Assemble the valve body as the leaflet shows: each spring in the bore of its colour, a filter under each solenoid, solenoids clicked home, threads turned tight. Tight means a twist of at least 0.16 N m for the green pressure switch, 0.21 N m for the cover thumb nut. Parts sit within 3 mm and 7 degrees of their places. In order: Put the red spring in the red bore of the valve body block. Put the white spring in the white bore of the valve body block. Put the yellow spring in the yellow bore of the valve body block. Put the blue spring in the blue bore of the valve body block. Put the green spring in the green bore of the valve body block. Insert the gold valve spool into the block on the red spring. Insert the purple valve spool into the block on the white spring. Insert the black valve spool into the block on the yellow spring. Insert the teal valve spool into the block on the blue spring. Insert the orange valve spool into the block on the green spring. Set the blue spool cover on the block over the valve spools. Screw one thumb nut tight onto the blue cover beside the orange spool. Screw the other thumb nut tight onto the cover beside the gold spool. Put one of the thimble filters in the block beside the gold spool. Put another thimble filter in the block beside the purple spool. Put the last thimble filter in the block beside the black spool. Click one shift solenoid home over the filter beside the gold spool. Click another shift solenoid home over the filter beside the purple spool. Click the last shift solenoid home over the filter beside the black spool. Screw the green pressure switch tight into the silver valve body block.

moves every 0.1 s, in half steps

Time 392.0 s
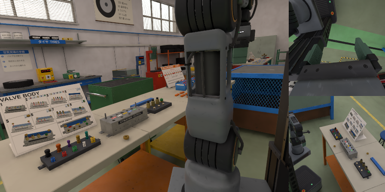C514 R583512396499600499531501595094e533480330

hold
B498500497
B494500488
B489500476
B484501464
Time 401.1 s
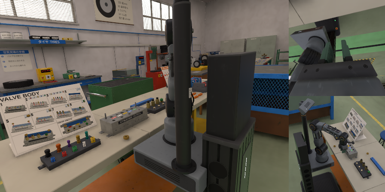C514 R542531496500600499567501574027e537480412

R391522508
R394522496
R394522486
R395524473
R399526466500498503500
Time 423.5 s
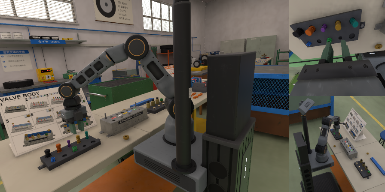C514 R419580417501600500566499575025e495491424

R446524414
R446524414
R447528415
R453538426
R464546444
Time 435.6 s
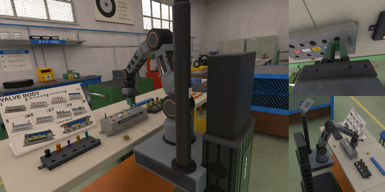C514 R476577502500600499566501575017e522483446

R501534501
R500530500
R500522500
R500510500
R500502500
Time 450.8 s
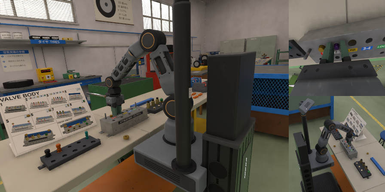C514 R455583478500600500567500575021e514484442

R500492500
R500476500
R497462495500500500510
R489454485
R474458469
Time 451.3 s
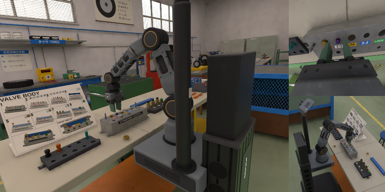C514 R454576477500600500567500575031e517482439

R454470446
R439486427
R436498419
R434506417
R434510417
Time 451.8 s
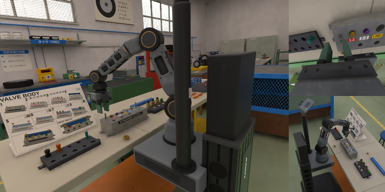C514 R439572458500600500567500575031e511484435

R432514417
R433516419
R434516417
R434514417
R433514419499500501500
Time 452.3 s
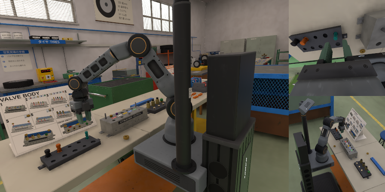C514 R421576436500600501567499575031e497490429

R433514419
R433514419
R434514417
R433518419
R435520420
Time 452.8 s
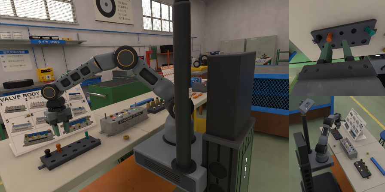C514 R402579413500600501567499575031e482502421

R444528431
R457540449
R473544470
R487542488
R497536497
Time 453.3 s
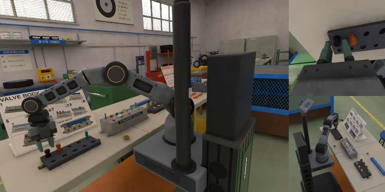C514 R392589401500600500567499575031e472515415

R501528501
R501518501
hold
hold
hold
R499500501500500500468
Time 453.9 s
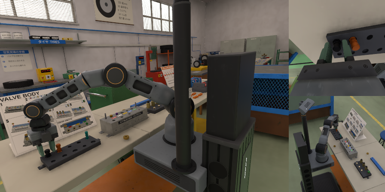C514 R393593401500600500567500575031e472516415

hold
R500500500
hold
hold
hold
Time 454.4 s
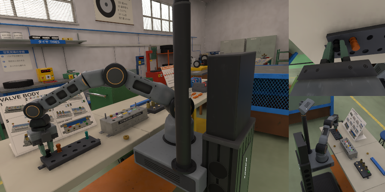C514 R392594401500600500567500575019e472516415

R500494500
R500486500
R500476500
R501468501
R506456508
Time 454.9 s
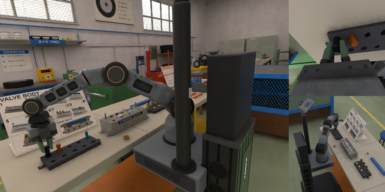C514 R392589401500600500567500575019e473514415

R514442518
R530436535
R547442555
R557454572
R562464577
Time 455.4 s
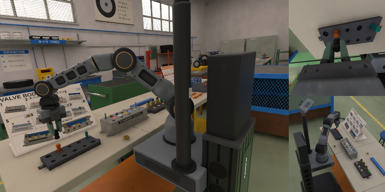C514 R402574413499600500567500575019e483501421

R565472580
R566478583
R566484583
R567488581
R568488583
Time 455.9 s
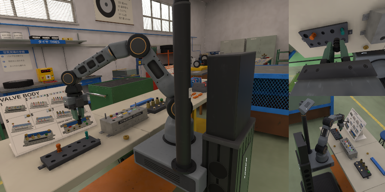C514 R420568435499600500567501575019e500488429

R567488584
R567488584
R567488584
R567490584
R567490584
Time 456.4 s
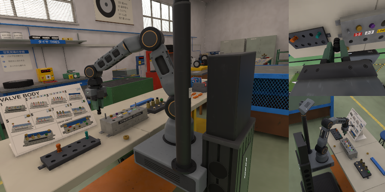C514 R438565457499600499567501575019e514483434

R567492584
R567496584
R567506584
R566516583
R555530571
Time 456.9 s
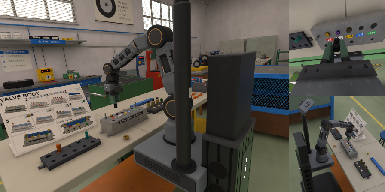C514 R457565479499600499567501575019e522481437

R537544549
R520550526
R509544511
R503538503
R500536500
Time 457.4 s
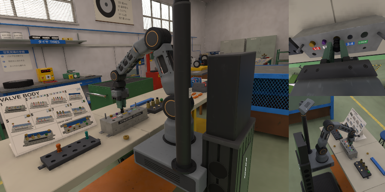C514 R462577486500600500567501575019e519482441

R499534501
R500530500
R500520500
hold
hold
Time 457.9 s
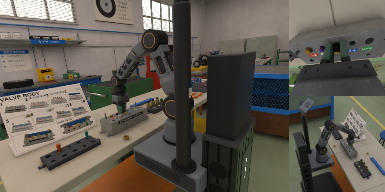C514 R462583486500600500567500575019e516484444

hold
R500500500500500500510
hold
hold
hold
hold
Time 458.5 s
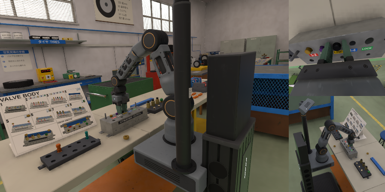C514 R462583486500600500567500575029e516484444

hold
R500492500
R500476500
R495464493500500500497
R488458484
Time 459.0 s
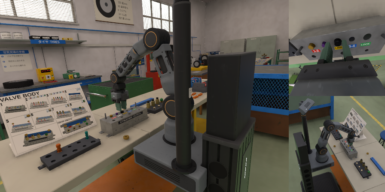C514 R461577485500600500567500575029e518483442

R471462463
R454474437
R440486423
R434494417
R436500416
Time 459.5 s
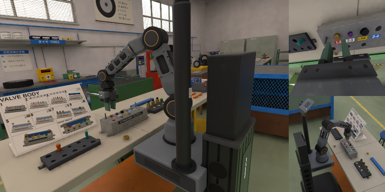C514 R447572467500600500567500575026e516482437

R436502413
R434504415
R434508415
R436520416
R437534420
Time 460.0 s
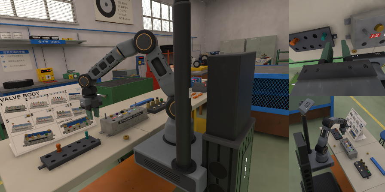C514 R430575444500600500567499575026e505486432

R448548435
R465562455
R482564476
R494558492
R499538499
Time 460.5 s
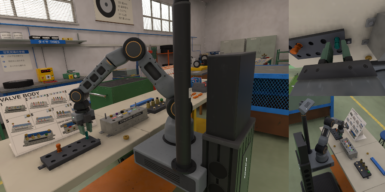C514 R423590435500600500567500575026e493492430

R501516501
hold
hold
hold
R499500501500500500473
hold
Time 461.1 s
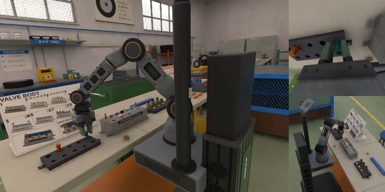C514 R423591435500600500567500575026e492493430

R500500500
hold
hold
hold
hold
hold
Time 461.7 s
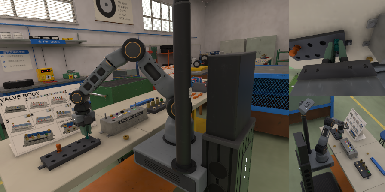C514 R423591435500600500567500575013e492493430

R500494500
R500486500
R500476500
R500468500
R502458510
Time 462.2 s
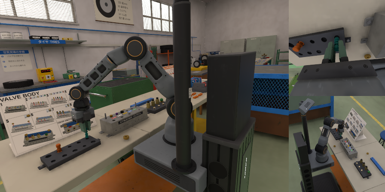C514 R423585436500600500567500575013e495491430

R506446529
R514446553
R521452578
R529460590
R537468594
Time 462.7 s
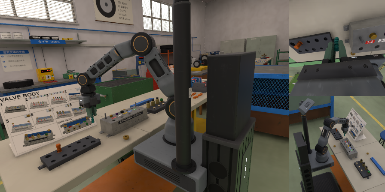C514 R428572454500600499567501575013e502487434

R545474594
R552478592
R560480586
R567482581
R574482577
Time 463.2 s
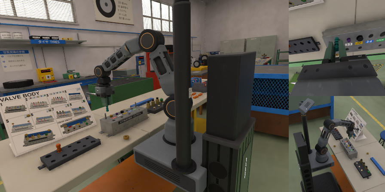C514 R444567478499600499567501575013e512484440

R579484571
R586490563
R588500557
R578516545
R557532529501500499500
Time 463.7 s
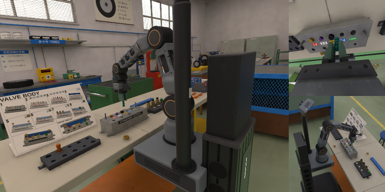C514 R466567493499600499567501575013e522481440

R534542517
R513544506
R501544501
R499542499
R500540500
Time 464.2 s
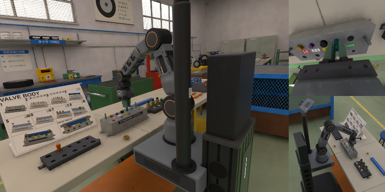C514 R469579494500600500567500575013e520483444

R500536500
R500524500
R500510500
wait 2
R500500500500500500510
hold
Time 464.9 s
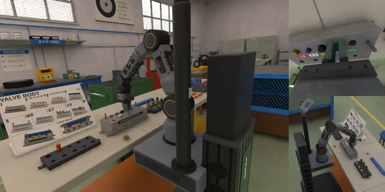C514 R469583494500600500567500575013e518484446

hold
hold
R500496500
R500484500
R500470497500500500506
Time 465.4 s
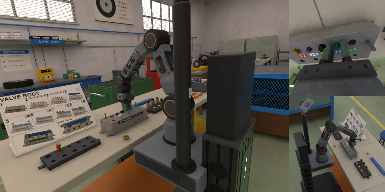C514 R469582494500600500567500575023e519483445

R494462489
R482460478
R462468455
R445480435
R438492423
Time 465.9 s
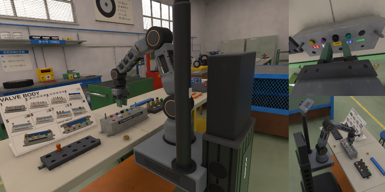C514 R461573485500600500567500575029e520482440

R433498419
R432502417
R433502419
R434502417
R434502417
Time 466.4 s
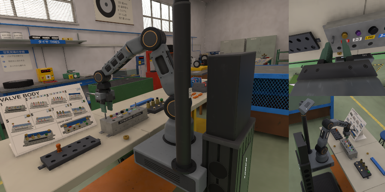C514 R443573462500600501567499575029e513483436

R432502417
R432502417
R433502419
R433502419499500501500
R433504419
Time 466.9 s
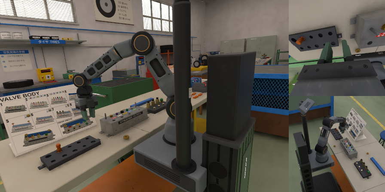C514 R425573440500600501567499575029e501488431

R433508419
R433512419
R435518420
R438528423
R441540428
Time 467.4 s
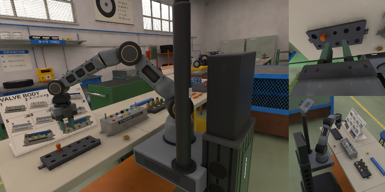C514 R407577418500600501567499575029e486498423

R454554446
R471562466
R486558485
R496548496499500501500
R500528500
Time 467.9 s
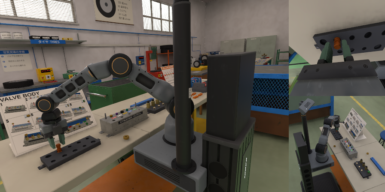C514 R400591409500600500567500575029e477508419

hold
hold
R499500501500500500470
hold
hold
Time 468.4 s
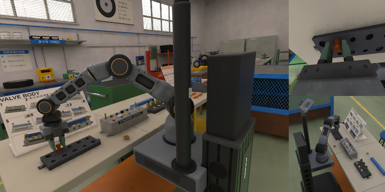C514 R400593410500600500567500575024e477508419

R501498501
hold
hold
R500498500
R500492500
R500482500
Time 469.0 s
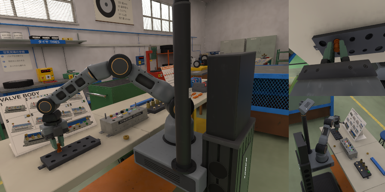C514 R400592410500600500567500575017e477508419

R500470500
R501462501
R516454509
R532450521
R553454537
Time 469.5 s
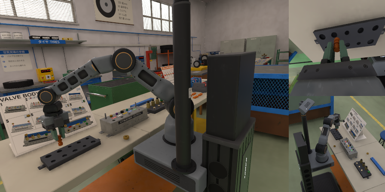C514 R403581412500600500567500575017e483501420

R571464550
R581474559
R580480563
R579486568
R578490569
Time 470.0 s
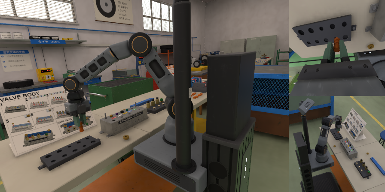C514 R424574428499600500567501575017e501488427

R576492571
R574492574
R571492577
R570490578
R567490581
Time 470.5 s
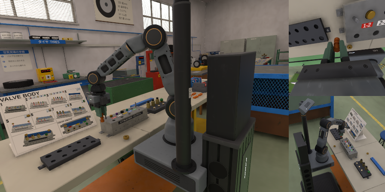C514 R444571448499600499567501575017e517481431

R563492583
R560492586
R559490587
R557490589
R555492592
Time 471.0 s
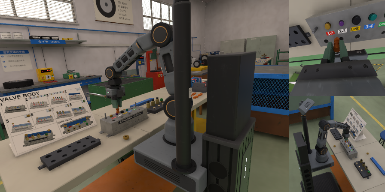C514 R461569471499600499567501575017e526480433

R551492593
R548492594
R545496594
R539502591
R530516575
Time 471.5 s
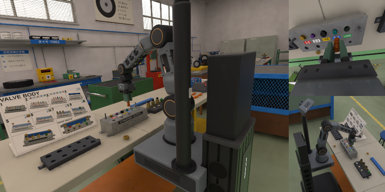C514 R473568495499600499567501575017e525481440

R520530550
R510538525
R502538510
R499538501501500499500
R500538500
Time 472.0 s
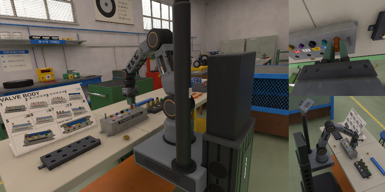C514 R476577502500600500567500575017e522483446

R500534500
R500528500
R500516500
hold
hold
